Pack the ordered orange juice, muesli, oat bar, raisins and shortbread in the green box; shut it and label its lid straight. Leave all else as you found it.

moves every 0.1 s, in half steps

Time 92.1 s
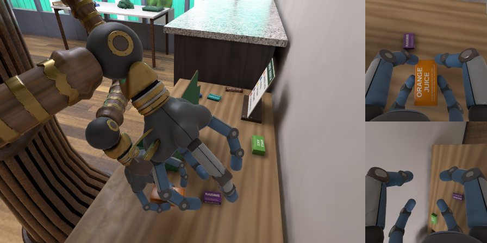C537 R519582313560576476468550581083t500449679i552501679m500552679r449500679e396551268 L500641346565575492542454422061t500539676i536500675m504458677r458504677e443584456

L408460532506494501500
L421454550504496502500e477526526
L434452566504498502500e477530540
L453454584
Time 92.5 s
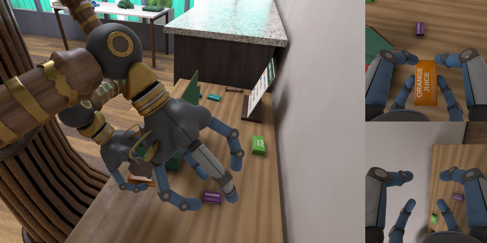C537 R519582312560577477468550581083t500449679i552501679m500552679r449500679e396551268 L481630358565576494544457421061t500539676i536500675m504458677r458504677e438590464

L472462593502500503500
L490472590502502503500e463532569
L502482584503504501500e459530567
L507490580502504499500
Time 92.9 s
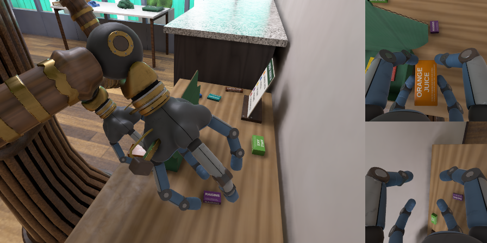C537 R519582313560576477468550581083t500449679i552501679m500552679r449500679e396551268 L479625377563577492542457420061t500539676i536500675m504458677r458504677e429598481

L513494574500502500500e492506569
L517498571499504503500e524486573
L524506573501504502500e552466588
L530516582500506500500e568444601
